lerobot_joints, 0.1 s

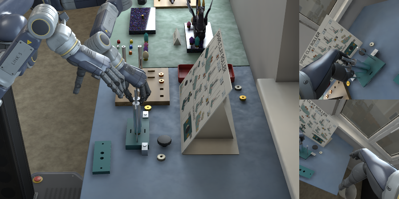R joints 93 93 -40 91 95 -103 1, 361 -471 386, 0 0 -100, 100 0 0, 96, tips 15 -12 123, 21 106 124, 4 106 125, -13 107 122, -28 104 102. L joints -16 95 -99 81 57 -85 83, 440 -166 145, 5 14 -99, -97 26 -2, 17, tips 15 -30 124, 24 -62 126, 5 -62 125, -10 -43 56, -22 -42 51. Torso joints 545. Base. Camera 531 -1569 1100, -3 83 -56, 100 1 -3
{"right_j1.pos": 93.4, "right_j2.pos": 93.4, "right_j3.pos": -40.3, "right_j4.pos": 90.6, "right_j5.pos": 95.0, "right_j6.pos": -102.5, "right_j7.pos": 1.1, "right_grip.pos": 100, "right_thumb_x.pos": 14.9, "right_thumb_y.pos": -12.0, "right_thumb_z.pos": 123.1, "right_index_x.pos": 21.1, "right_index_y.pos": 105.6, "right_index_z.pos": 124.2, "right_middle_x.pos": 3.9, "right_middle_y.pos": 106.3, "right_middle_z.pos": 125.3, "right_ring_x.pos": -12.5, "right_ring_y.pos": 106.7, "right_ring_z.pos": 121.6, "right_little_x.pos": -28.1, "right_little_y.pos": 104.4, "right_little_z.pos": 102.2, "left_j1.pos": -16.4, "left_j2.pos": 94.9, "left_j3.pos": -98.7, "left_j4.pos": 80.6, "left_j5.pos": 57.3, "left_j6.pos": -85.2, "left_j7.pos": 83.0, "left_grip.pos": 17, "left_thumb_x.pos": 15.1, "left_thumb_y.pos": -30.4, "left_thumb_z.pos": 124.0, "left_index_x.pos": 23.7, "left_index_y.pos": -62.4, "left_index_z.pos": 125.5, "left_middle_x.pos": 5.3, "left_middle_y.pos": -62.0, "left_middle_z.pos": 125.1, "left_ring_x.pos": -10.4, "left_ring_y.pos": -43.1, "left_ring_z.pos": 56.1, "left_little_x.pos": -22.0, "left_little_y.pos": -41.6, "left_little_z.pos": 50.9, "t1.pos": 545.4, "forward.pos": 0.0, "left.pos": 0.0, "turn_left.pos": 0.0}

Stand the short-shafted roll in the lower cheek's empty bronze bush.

{"right_j1.pos": 93.4, "right_j2.pos": 93.4, "right_j3.pos": -40.3, "right_j4.pos": 90.6, "right_j5.pos": 95.0, "right_j6.pos": -102.5, "right_j7.pos": 1.1, "right_grip.pos": 100, "right_thumb_x.pos": 14.9, "right_thumb_y.pos": -12.0, "right_thumb_z.pos": 123.1, "right_index_x.pos": 21.1, "right_index_y.pos": 105.6, "right_index_z.pos": 124.3, "right_middle_x.pos": 3.9, "right_middle_y.pos": 106.3, "right_middle_z.pos": 125.3, "right_ring_x.pos": -12.6, "right_ring_y.pos": 106.7, "right_ring_z.pos": 121.6, "right_little_x.pos": -28.2, "right_little_y.pos": 104.3, "right_little_z.pos": 102.2, "left_j1.pos": -16.4, "left_j2.pos": 94.8, "left_j3.pos": -98.7, "left_j4.pos": 80.6, "left_j5.pos": 57.2, "left_j6.pos": -85.2, "left_j7.pos": 83.0, "left_grip.pos": 18, "left_thumb_x.pos": 15.1, "left_thumb_y.pos": -28.4, "left_thumb_z.pos": 124.0, "left_index_x.pos": 23.7, "left_index_y.pos": -63.4, "left_index_z.pos": 125.5, "left_middle_x.pos": 5.3, "left_middle_y.pos": -63.0, "left_middle_z.pos": 125.1, "left_ring_x.pos": -10.5, "left_ring_y.pos": -43.4, "left_ring_z.pos": 55.9, "left_little_x.pos": -21.5, "left_little_y.pos": -41.5, "left_little_z.pos": 50.9, "t1.pos": 545.4, "forward.pos": 0.0, "left.pos": 0.0, "turn_left.pos": 0.0}
